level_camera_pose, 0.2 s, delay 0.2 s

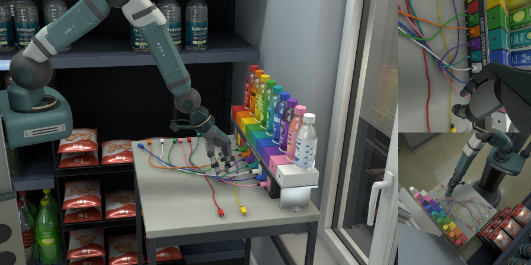R 78 670 1299, 15 86 -48, 75 22 63, 10, tips 15 29 124, 15 65 125, 7 43 74. Base. Camera 752, 1 39 92, 100 -1 0
R520668575515586452575522563010t500500500i500500500m500500500 B500500500

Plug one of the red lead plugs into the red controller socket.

R519669560507590458590512543010i499500500
